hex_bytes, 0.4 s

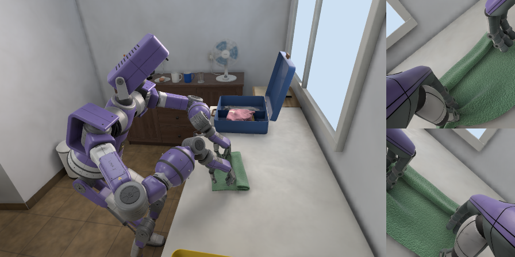R 70 661 713, 0 100 0, 100 0 5, 36, tips 14 22 124, 21 72 125, 4 72 126, -13 73 121. L 92 671 876, 0 100 0, -96 0 26, 0, tips 16 -37 126, 22 -52 126, 5 -51 125, -13 -47 121. Base. Camera 690, -4 49 87, 100 7 0

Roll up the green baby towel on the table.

8047E786B800800800A088008008008008008008008008008008008008037EC7A9800800800FFF800800800800800800800800800800800800800800800
